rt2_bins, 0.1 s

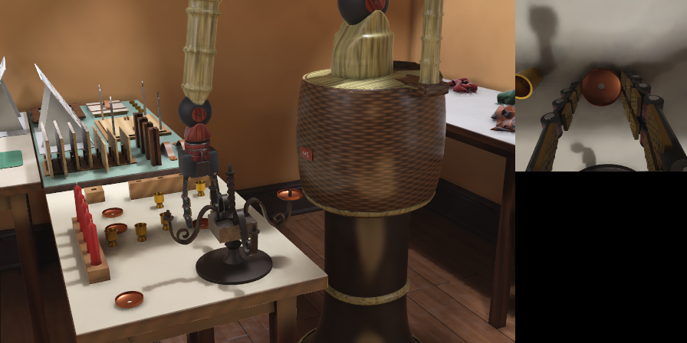R 485 -44 783, 0 0 -100, -100 8 0, 54. Base. Camera 958 1289 1378, -41 -86 -32, -90 44 -3

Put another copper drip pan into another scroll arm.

0 128 128 131 128 128 128 168 128 128 128
